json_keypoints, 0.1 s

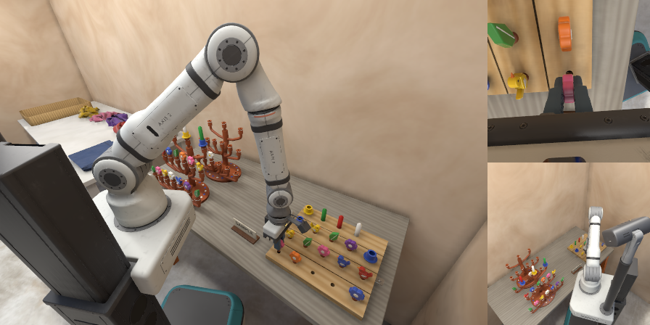R 129 -406 42, 0 -1 -100, -88 47 -1, 12. Base. Camera -350 -426 667, 82 20 -53, 19 -98 -8
{"arm": {"points": [128.8, -404.4, 162.1, 143.4, -413.3, 42.2, 114.9, -397.9, 42.0]}, "base": [0.0, 0.0, 0.000]}

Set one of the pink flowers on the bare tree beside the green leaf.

{"arm": {"points": [146.8, -392.9, 188.9, 156.1, -398.9, 69.0, 138.2, -389.2, 68.9]}}
